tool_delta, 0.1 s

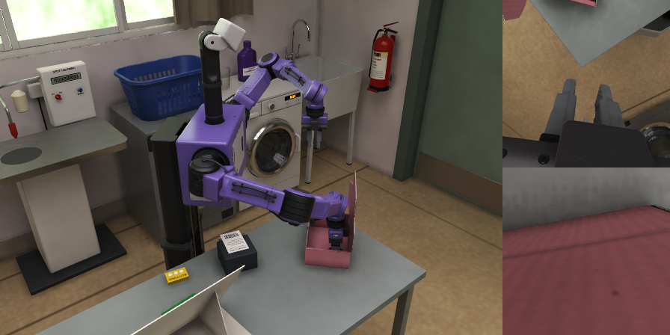R 285 1070 1270, 7 100 -2, -18 0 -98, 69. L 223 755 1531, 2 100 0, -99 2 15, 24. Base. Camera 1889, -1 49 87, 100 3 0

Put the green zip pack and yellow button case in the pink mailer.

R495501449 L500500500
